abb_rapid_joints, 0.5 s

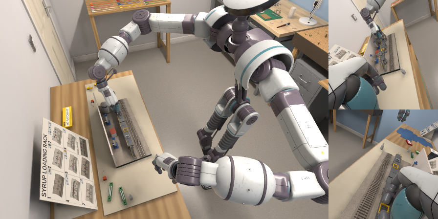R joints 96 43 -102 83 122 -63 -63, 679 -165 959, -15 -8 -98, -7 99 -7, 8, tips 24 37 133, 27 75 135, 8 55 78. L joints 39 79 -26 112 105 -66 -43, 541 400 1082, 0 0 -100, -42 91 0, 51, tips 22 -22 153, 30 -93 155, 6 -94 155. Torso joints 543. Base. Camera 686 809 1958, -21 -64 -74, -95 31 -1
T_ROB_R: MoveAbsJ [96.4,42.7,-101.6,82.6,122.2,-63.5,-63.1], vmax, fine, tool0;
T_ROB_R: g_MoveTo 7.9;
T_ROB_R: Set_thumb [24.0,36.9,133.4];
T_ROB_R: Set_index [26.9,74.9,135.4];
T_ROB_R: Set_middle [8.4,55.5,78.2];
T_ROB_L: MoveAbsJ [38.6,79.0,-25.5,112.0,105.4,-66.0,-43.1], vmax, fine, tool0;
T_ROB_L: g_MoveTo 50.9;
T_ROB_L: Set_thumb [21.8,-22.1,153.3];
T_ROB_L: Set_index [30.1,-93.3,154.7];
T_ROB_L: Set_middle [6.0,-93.5,154.6];
Set_torso [543.3];
Set_base [0.0,0.0,0.0];

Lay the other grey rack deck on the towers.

T_ROB_R: MoveAbsJ [96.8,42.8,-101.8,82.9,122.2,-63.5,-62.8], vmax, fine, tool0;
T_ROB_R: g_MoveTo 12.3;
T_ROB_R: Set_thumb [23.9,33.2,133.3];
T_ROB_R: Set_index [26.3,78.5,135.2];
T_ROB_R: Set_middle [8.4,55.5,78.1];
T_ROB_L: MoveAbsJ [38.7,79.1,-25.5,112.0,105.5,-66.0,-43.1], vmax, fine, tool0;
T_ROB_L: Set_thumb [21.9,-21.6,153.3];
T_ROB_L: Set_middle [6.0,-93.9,154.6];
Set_base [-0.1,0.1,0.0];
